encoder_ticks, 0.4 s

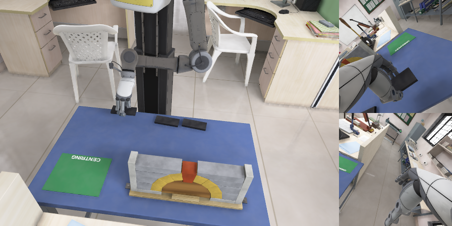R joints 44 106 -33 122 -93 61 -140, 488 -377 496, 0 0 -100, 100 0 0, 104, tips 9 -10 133, 25 112 135, 7 113 135, -11 113 131. L joints 5 22 -59 113 -22 -89 79, 429 105 69, 0 0 -100, -95 -30 0, 43, tips 14 -20 134, 26 -80 135, 6 -79 135, -11 -46 60. Torso joints 906. Base. Camera 1141 606 799, -70 -27 -66, -39 92 4
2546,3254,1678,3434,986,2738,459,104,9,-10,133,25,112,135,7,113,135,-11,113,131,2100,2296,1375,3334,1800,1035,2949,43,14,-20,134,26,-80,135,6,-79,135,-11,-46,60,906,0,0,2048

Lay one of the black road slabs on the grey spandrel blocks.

2546,3254,1677,3435,984,2737,460,104,9,-10,133,25,112,135,7,113,135,-11,113,131,2154,2354,1476,3424,1916,981,2861,28,14,-33,132,25,-75,135,7,-73,134,-11,-47,60,907,0,0,2048
